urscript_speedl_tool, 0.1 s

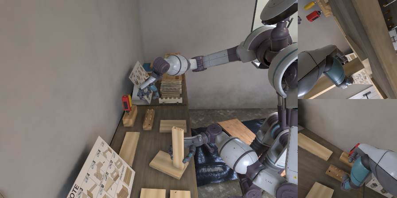R -58 647 1140, 9 100 0, -99 9 15, 31, tips 24 23 136, 24 95 140, 9 55 93. L 85 787 732, -55 9 -83, 83 -3 -56, 48, tips 22 -23 153, 29 -91 154, 6 -91 155. Base. Camera 1704, -5 49 87, 100 9 0

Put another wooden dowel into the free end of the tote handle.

speedl(in_tool([0.013, 0.022, 0.071, 0.04, -0.03, 0.42]), a=5) # right
rq_move(214) # right
set_thumb([-0.004, 0.041, 0.000]) # right
set_index([0.003, -0.039, 0.005]) # right
set_middle([0.000, 0.000, 0.000]) # right
speedl(in_tool([0.000, 0.000, 0.000, 0.00, 0.00, 0.00]), a=5) # left
rq_move(183) # left
set_thumb([0.000, 0.000, 0.000]) # left
set_index([0.000, 0.000, 0.000]) # left
set_middle([0.000, 0.000, 0.000]) # left
set_base([0.000, 0.000, 0.00])
